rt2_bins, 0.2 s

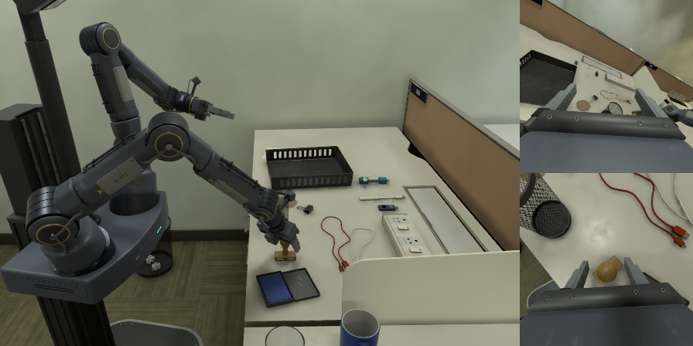R 571 105 51, 20 44 -88, 91 -42 0, 66. L 315 424 345, 97 3 -24, 13 -91 40, 110. Camera 716 -872 796, -20 87 -45, 98 21 -3

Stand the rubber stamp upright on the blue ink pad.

0 128 128 128 128 128 128 195 128 128 128 128 128 128 0
